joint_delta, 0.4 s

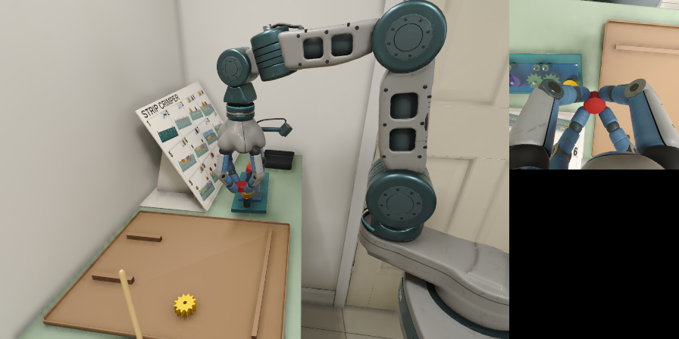R joints 28 -18 1 107 1 72 -63, 526 -139 906, 1 0 -100, 61 79 0, 26, tips 0 -22 156, 22 0 156, 0 23 157, -22 0 156. Torso joints 448. Base. Camera 377 440 1232, 18 -88 -44, -98 -20 0

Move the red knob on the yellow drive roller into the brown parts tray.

R406468463572495467630485t500515492i473501484m500472483r526500485 B500500500
